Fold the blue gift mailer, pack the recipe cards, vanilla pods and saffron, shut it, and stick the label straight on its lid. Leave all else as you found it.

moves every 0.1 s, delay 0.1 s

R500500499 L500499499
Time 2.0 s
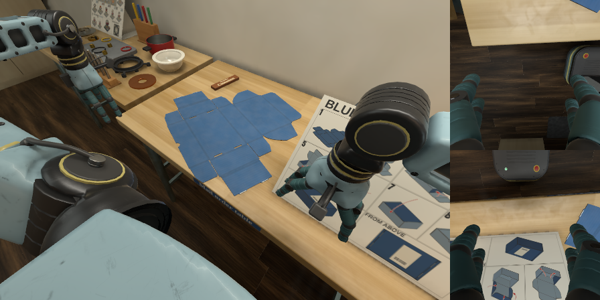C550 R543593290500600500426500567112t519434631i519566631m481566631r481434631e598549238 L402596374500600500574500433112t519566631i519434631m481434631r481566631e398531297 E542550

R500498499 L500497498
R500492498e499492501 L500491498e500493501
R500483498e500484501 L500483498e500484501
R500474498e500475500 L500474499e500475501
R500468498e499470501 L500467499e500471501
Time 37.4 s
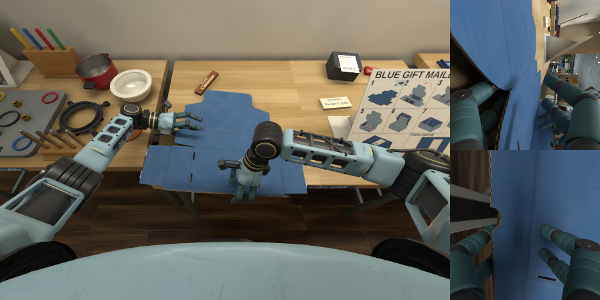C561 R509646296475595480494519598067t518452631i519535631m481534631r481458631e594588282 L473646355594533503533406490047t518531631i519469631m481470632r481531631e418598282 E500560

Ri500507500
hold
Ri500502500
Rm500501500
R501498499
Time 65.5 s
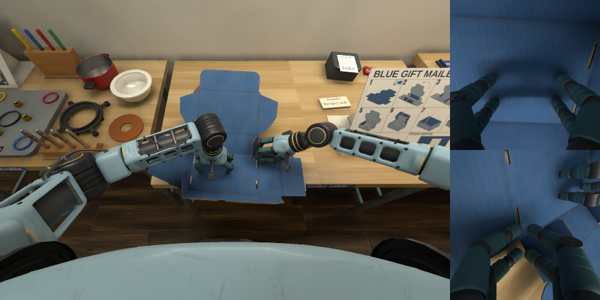C560 R529653332438577517426436520006t519489631i519511632m481503627r481489631e610576275 L490656320500600501400500504076t519548631i519455631m481456631r481546631e421597287 E500560

R471500511500508501500i500500499m500511505 Li500495500r500504500
R470501512500507500500m500509503 Lt500502500m500494500
R477503510499505500500m500502501r500505500
R491501505m500499500 Lt500502500
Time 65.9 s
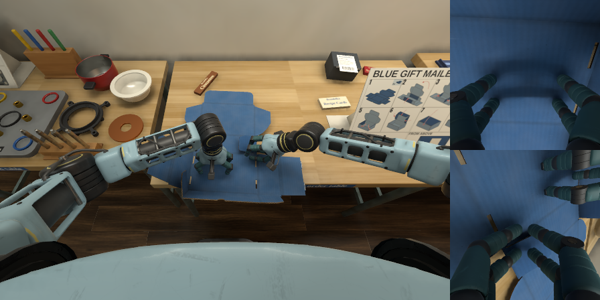C560 R520653334440577523428436527006t519489631i519511631m481513632r481489630e606578279 L490656320500600501400500503076t519548631i519455631m481455631r481546631e421597287 E500560

R516501496500496500500 Li500495500
R539501489500490500500
R553502484500484500500r500498501
R555501480500480500500r500497501
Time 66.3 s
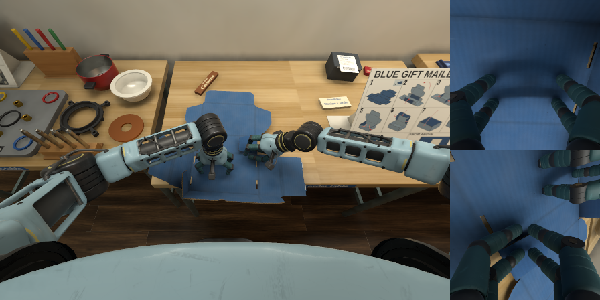C560 R524653333440577522428436525006t519489631i519511631m481511631r481492630e608577277 L490656320500600501400500503076t519548631i519455631m481455631r481546631e422597287 E500560

R554500475500477501500
R552499469499478501500 Lt500503500
R547499459499483501500r500499500
R541500450
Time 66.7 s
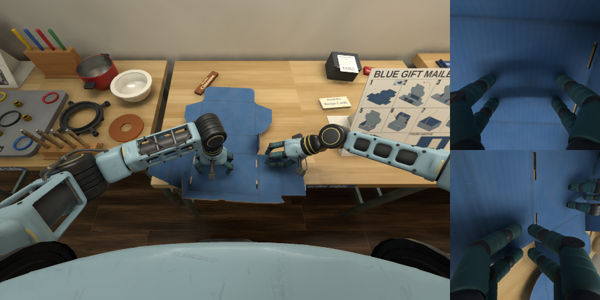C560 R541653325436577508424436509006t519489631i519511631m481511631r481490631e615574268 L490656320500600501400500503076t519548631i519455631m481455631r481546631e421597287 E500560

R534500441
R528500436
R518500433
R508500431
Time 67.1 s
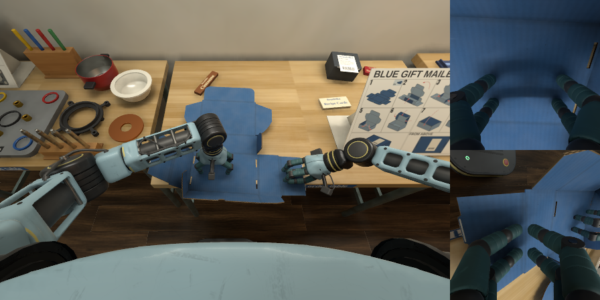C560 R553653308436576503424436503006t519489631i519511631m481511631r481489631e622566255 L490656321500600501400500503076t519548631i519455631m481455631r481546631e421597287 E500560

R499500431
R491500435
R472500456
R456500481
